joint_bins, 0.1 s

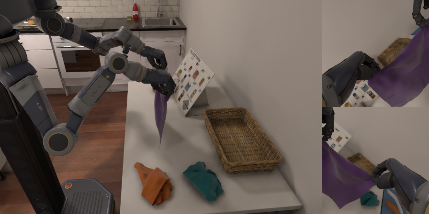R joints 32 39 -46 106 19 -75 16, 580 -135 1173, 33 8 -94, 92 20 34, 0, tips 16 48 121, 23 55 124, 6 55 124, -10 43 56, -22 42 51. L joints 38 57 -73 104 22 -67 42, 581 88 1162, 34 -8 -94, -91 22 -35, 0, tips 16 -61 116, 24 -50 124, 5 -41 118, -10 -43 56, -22 -42 51. Torso joints 746. Base. Camera 499 -874 1604, 7 83 -55, 100 -8 0

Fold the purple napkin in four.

127 130 129 124 129 130 128 0 128 128 128 128 128 128 128 128 128 128 128 128 128 128 128 126 129 129 125 129 130 127 0 128 128 128 128 128 128 128 128 128 128 128 128 128 128 128 128 128 128 128
